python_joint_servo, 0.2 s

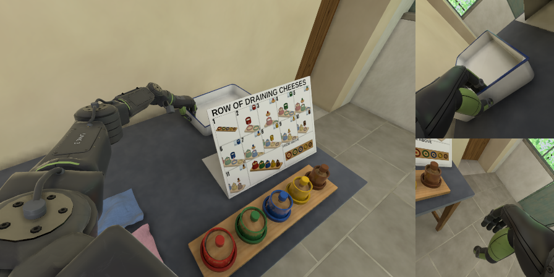R joints 94 71 -97 122 60 -63 56, 468 -269 159, 0 1 -100, 100 8 0, 44, tips 15 17 124, 21 76 126, 4 76 126, -13 76 121, -28 79 109. L joints 65 53 -77 34 137 -44 -71, 619 507 38, 22 -10 -97, -89 38 -24, 0, tips 17 -37 124, 24 -50 125, 4 -50 124, -13 -50 122, -27 -52 109. Torso joints 407. Base. Head 35 44. Camera 91 47 580, 59 41 -70, 57 -82 0
right.servo_j([1.637, 1.231, -1.685, 2.135, 1.043, -1.092, 0.972])
right.gripper.move(0.044)
right.move_thumb(0.015, 0.017, 0.124)
right.move_index(0.021, 0.076, 0.126)
right.move_middle(0.004, 0.076, 0.126)
right.move_ring(-0.013, 0.076, 0.121)
right.move_little(-0.028, 0.079, 0.109)
left.servo_j([1.140, 0.930, -1.337, 0.597, 2.396, -0.775, -1.243])
left.gripper.move(0.000)
left.move_thumb(0.017, -0.037, 0.124)
left.move_index(0.024, -0.050, 0.125)
left.move_middle(0.004, -0.050, 0.124)
left.move_ring(-0.013, -0.050, 0.122)
left.move_little(-0.027, -0.052, 0.109)
torso.move(0.407)
base.move(0.000, 0.000, 0.000)
head.move(0.610, 0.769)

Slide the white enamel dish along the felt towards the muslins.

right.gripper.move(0.045)
right.move_middle(0.004, 0.077, 0.125)
left.servo_j([1.129, 0.955, -1.333, 0.633, 2.398, -0.762, -1.235])
left.move_thumb(0.019, -0.068, 0.110)
left.move_index(0.019, -0.033, 0.117)
left.move_middle(0.004, -0.043, 0.120)
left.move_ring(-0.011, -0.044, 0.119)
left.move_little(-0.026, -0.049, 0.108)
head.move(0.608, 0.769)
